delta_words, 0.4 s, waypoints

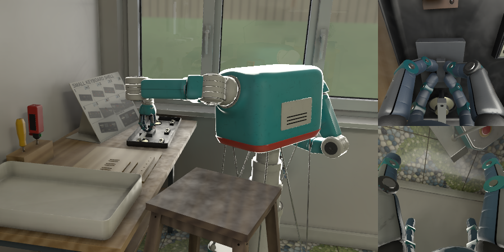R 445 739 1695, 0 100 -3, -73 2 69, 126, tips 0 -73 123, 72 0 123, 0 72 123, -72 0 123. L -189 527 1699, 0 100 1, 80 0 60, 13, tips 0 13 122, 14 0 122, 0 -14 122, -14 0 122. Base. Camera 1291, 1 29 96, 100 -3 0

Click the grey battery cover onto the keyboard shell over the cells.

R left 1 away 1 tipaway 0 L left 1 up 3 near 2 tipaway 0 close 13t500475482i467499474m500535471r533500473 B500500500
